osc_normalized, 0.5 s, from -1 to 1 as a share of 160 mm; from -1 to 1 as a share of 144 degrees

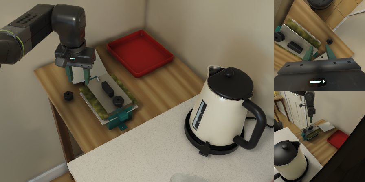R 499 -310 134, 0 0 -100, 44 90 0, 43. Camera -223 -273 838, 65 -21 -73, -28 -96 3

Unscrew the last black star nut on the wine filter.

[-0.223, -0.219, 0.065, 0.001, 0.001, -0.432, 0.22]
